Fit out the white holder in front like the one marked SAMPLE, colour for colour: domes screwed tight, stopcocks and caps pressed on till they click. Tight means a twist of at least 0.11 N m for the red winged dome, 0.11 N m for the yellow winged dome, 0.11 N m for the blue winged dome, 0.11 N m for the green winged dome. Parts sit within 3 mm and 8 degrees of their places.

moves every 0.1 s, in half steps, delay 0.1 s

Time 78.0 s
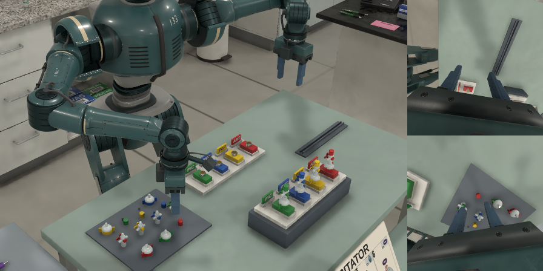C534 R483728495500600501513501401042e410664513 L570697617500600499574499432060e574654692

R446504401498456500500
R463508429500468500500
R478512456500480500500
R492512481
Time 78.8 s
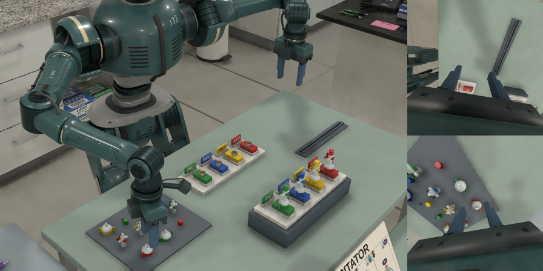C534 R472731476500600501542501409042e409666513 L570697617500600499574499432060e574654692

R493512495500498500500
R487524489
R489536491500498498500e496508500
R498540496500498498486
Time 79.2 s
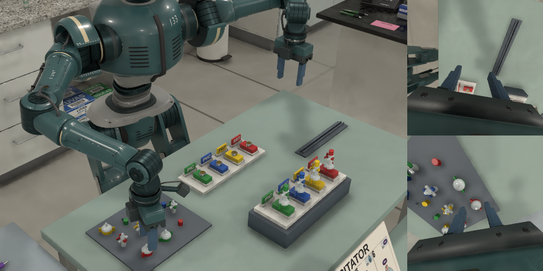C534 R470734474500600501543500410042e408667513 L570697617500600499574499432060e574654692

R500530500
R500518502
R500506500
hold
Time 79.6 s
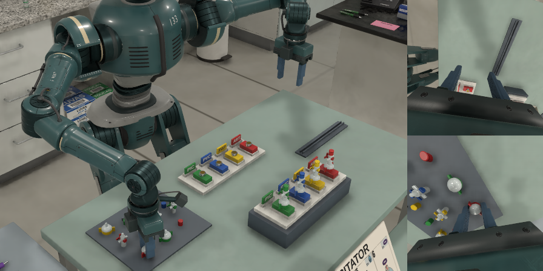C534 R470740474501600500544500410028e408669514 L570697617500600499574499432060e574654692

hold
R500500500500500500496
hold
hold
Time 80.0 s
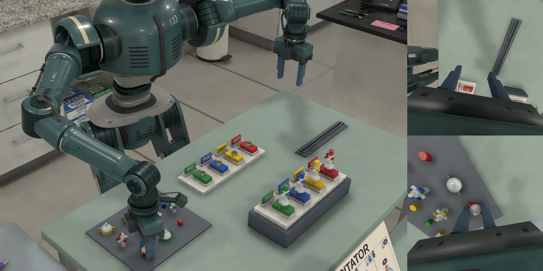C534 R470740474501600500544500410025e408669514 L570697617500600499574499432060e574654692

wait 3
R502482504500498500490
R509462513500490500490
R524440538500470500490
R540430566500448500500
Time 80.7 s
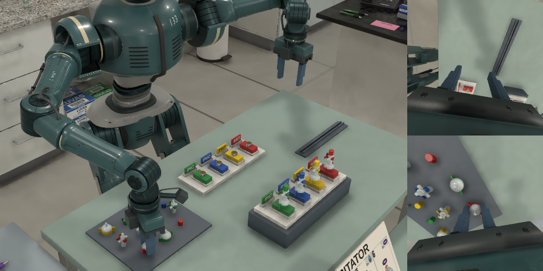C534 R471735476501600500549500413025e408666513 L570697617500600499574499432060e574654692

R555448589498430500500
R564478602500418502500
R569496608500414502500
R569498610500414500500
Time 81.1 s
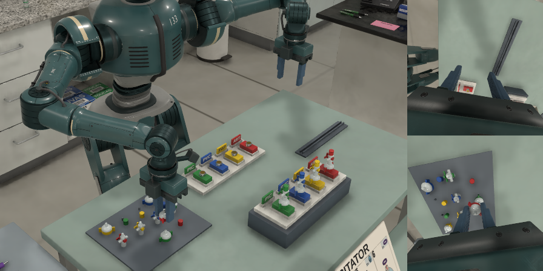C534 R484726495500600500586500450025e413663513 L570697617500600499574499432060e574654692

R569500610500414500500
R569502610500414500500
R569502608500414500500e571494511
R567500608500414500500
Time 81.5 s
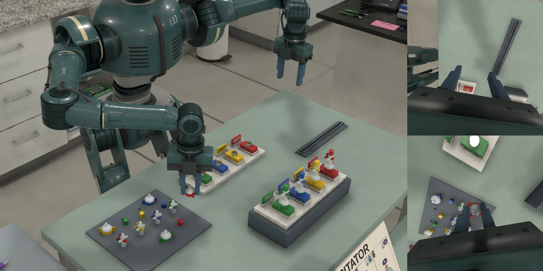C534 R499726519500600500599500511025e426663515 L570697617500600499574499432060e574654692

R567498610500414500500
R567500608500414502500
R569502610500414502500
R569500610500414500500
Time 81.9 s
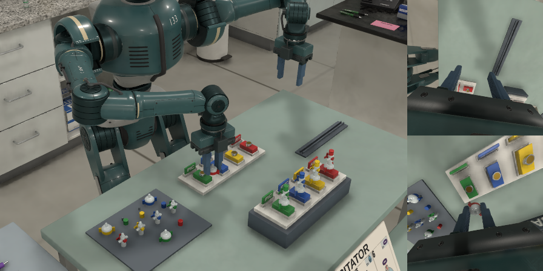C534 R513726541500600500573500568025e445663521 L570697617500600499574499432060e574654692

R569500610502414500500
R569500608502412500500
R566500606500416500500
R560500599500422500500
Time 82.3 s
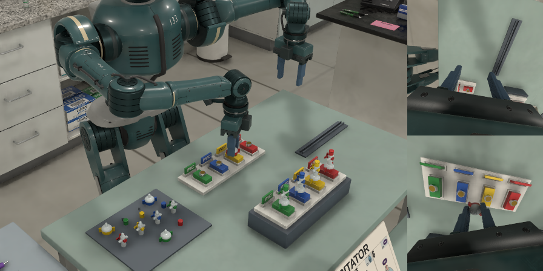C534 R528726564500600501518499598025e464664534 L570697617500600499574499432060e574654692

R548502580500438500500
R533504555500456498500
R517508529500476498500
R507512509
